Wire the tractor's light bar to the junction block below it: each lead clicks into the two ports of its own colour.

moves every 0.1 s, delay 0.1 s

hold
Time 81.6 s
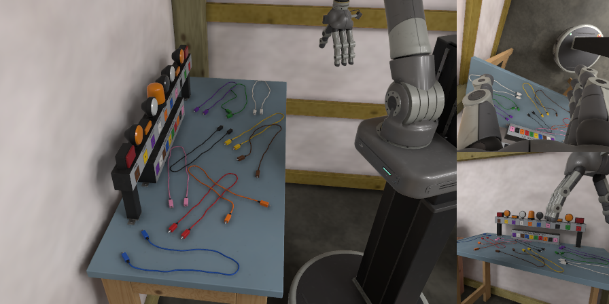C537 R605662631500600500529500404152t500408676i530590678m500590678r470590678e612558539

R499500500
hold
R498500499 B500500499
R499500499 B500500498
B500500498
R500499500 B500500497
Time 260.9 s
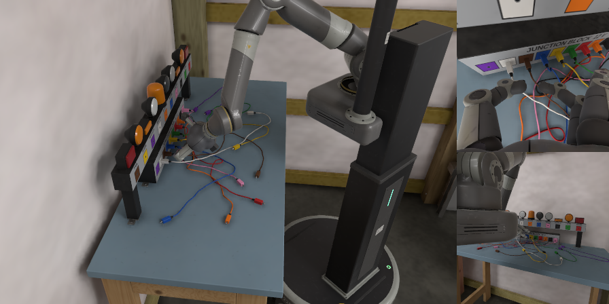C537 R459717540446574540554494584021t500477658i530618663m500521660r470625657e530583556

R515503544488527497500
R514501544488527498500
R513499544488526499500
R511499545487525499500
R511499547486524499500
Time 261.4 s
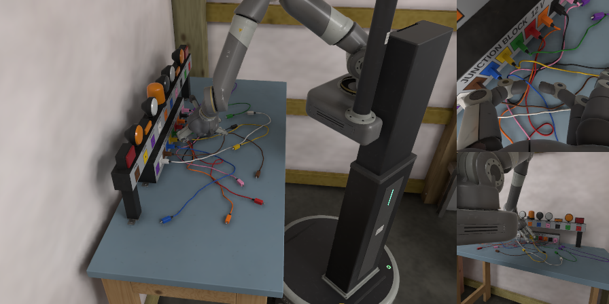C537 R467718564471585543589507546021t500477658i530624657m500521660r470625657e535579571

R510498548486523500500e515496541
R509499549486522500500e516500544
R508501551486522500500
R507503552487521500500
R506504552487520500500
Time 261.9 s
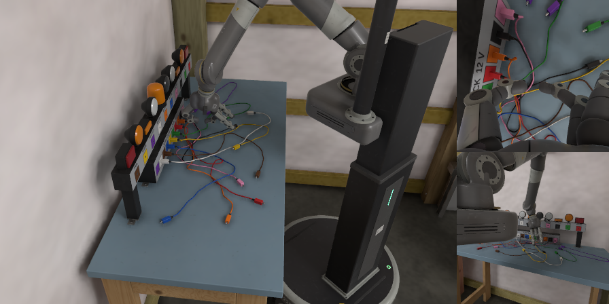C537 R472718592487595528599513500021t500477658i530624657m500521660r470625657e544579594

R505504552487519500500
R504505553488519499500
R503505554488518499500
R502505553488517499500e519530542
R500505553488517498500e520539544
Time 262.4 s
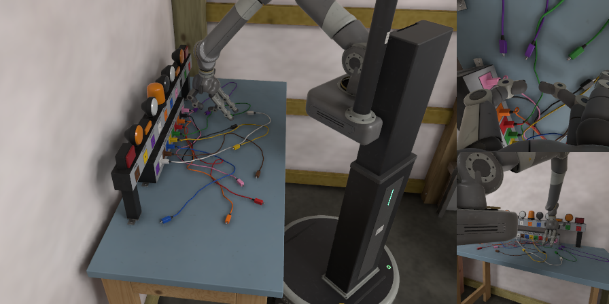C537 R474721621495600507592507462021t500477658i530625657m500521660r470625657e554591618

R499505553488516498500e521548544
R499504554488516498500e520554539
R499503552489516498500e515557530
R499503545491514499500e509551520
R499503536492512499500e503542510
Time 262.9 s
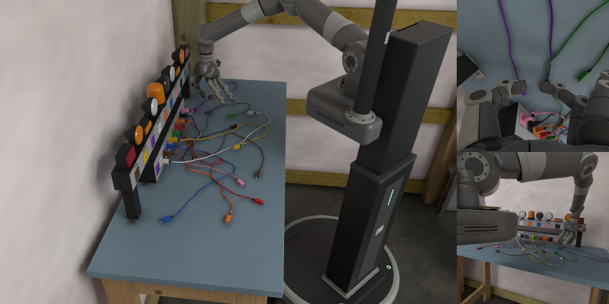C537 R474723649499599485576491435021t500477658i530625657m500521660r470625657e563620637

R498501525495509500500e498529504
R498501516497505500500e497518500
R499500507499502500500e498509500
hold
hold
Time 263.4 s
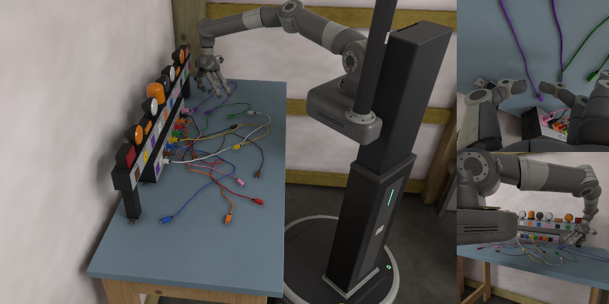C537 R473723660497597477567484428021t500477658i530625657m500521660r470625657e562629638

hold
R499503500t500503500m500497500
R498507501t500502499i500499500m500496499r500499501e499510500
R498513501t500502500i500500499m500497500r500499500e498516500
R498517502t500502499i500499500m500496499r500499501e498520500
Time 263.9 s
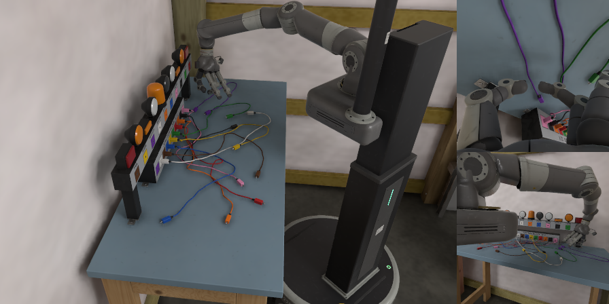C537 R473725660497597477568485428016t500479658i530623658m500518660r470625657e562633637

R498517501t500501500i500502499m500500501r500501499e499520499
R499515501m500501500r500504496e498515499
R500511500r500503497
R499505500m500501500
R500502500r500503497
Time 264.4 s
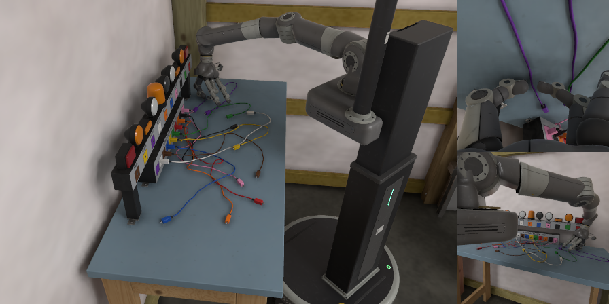C537 R472733660497597477568485428015t500480658i530625657m500518660r470622659e561640637

hold
hold
Rr500504496
hold
hold
R501501501
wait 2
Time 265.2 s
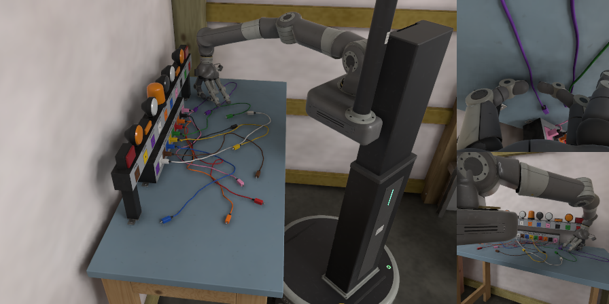C537 R472734660497597477568485428015t500480657i530625657m500518660r470622659e561640637

Rt500499501
Rt500503501m500496500r500503498
Rt500504500m500495500
hold
R500500499t500504500m500495500
Rm500495500
Rt500503500m500495500
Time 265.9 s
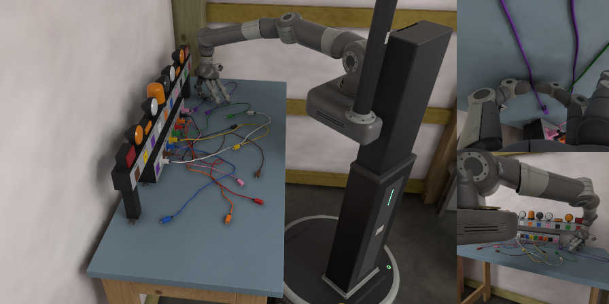C537 R472734660497597477568485428005t500484658i530625657m500513660r470624657e561640637

Rt500504500m500495500
Rt500504500
R500500500t500504500
Rt500504500m500495500
Rt500505500
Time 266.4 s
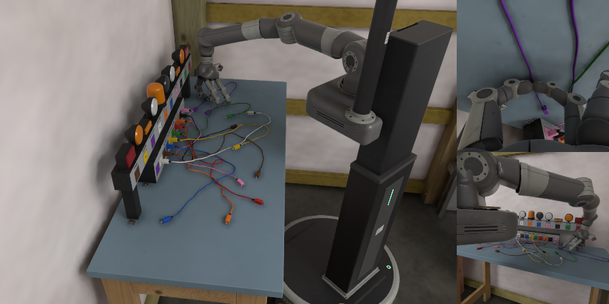C537 R472734660497597477568485428000t500488658i530625657m500508661r470625657e561640637

Rm500494499
Rt500501499m500497498
Rt500503497i500497502m500493495r500497503
Rt500504496i500493506m500491494r500493506
Rt500505497i500493506m500491495r500493506
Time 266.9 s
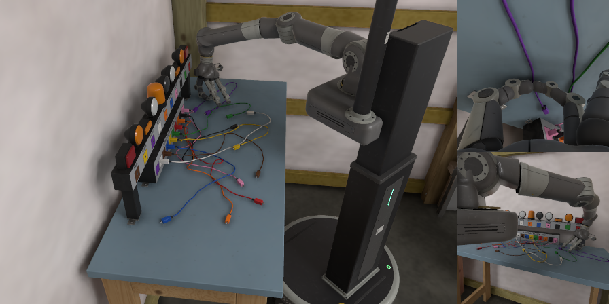C537 R472734660497597477568485428000t500489658i530622659m500507661r470622659e561640637

Ri500492506r500492506
Ri500492506m500490495r500492506
R503498501t500507496i500492506m500488493r500492506
R507495501i500492505r500492505
R515494504i500492505r500492505
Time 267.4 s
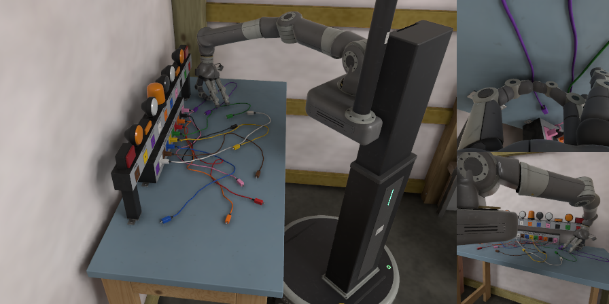C537 R473733661497597477568485428000t500489659i530611668m500507662r470611668e563639638

R523494507i500492505r500492505
R528496510i500492505r500492505
R530498511i500492504r500492505
R531500511i500495503r500494503
R531499511i500497501
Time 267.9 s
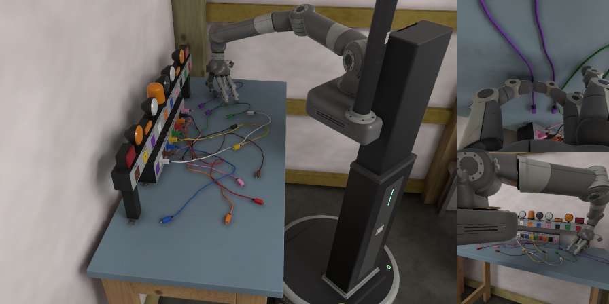C537 R489731666497597478568485428000t500489659i530599675m500507662r470599675e578634645

R530499511i500497501
R527500510i500498501r500498500
R520500507i500497501r500498501
R513499504r500497501e511500503
R506500502e506502501
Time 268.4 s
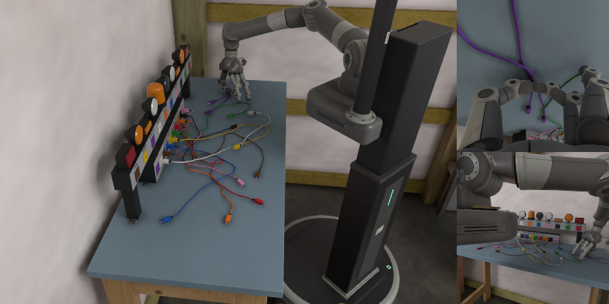C537 R501731670497597477568485428000t500489659i530595676m500507662r470596676e589631649

Re502502500
hold
hold
R500500499
Ri500501500r500501499
Rt500499498i500509496m500497495r500510495
